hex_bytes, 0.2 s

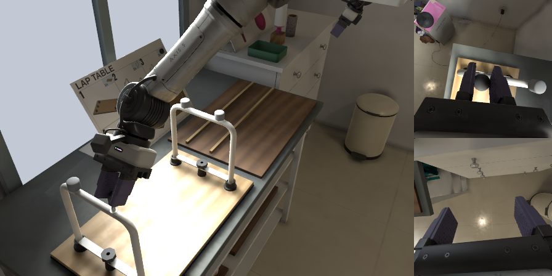R 569 544 1520, -38 91 19, 46 0 89, 94. L -171 478 464, -34 76 -56, -85 0 52, 25. Base. Camera 760, 0 60 80, 100 -1 0

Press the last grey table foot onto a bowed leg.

8008008008008008000008167FD835800800800FF7800800800
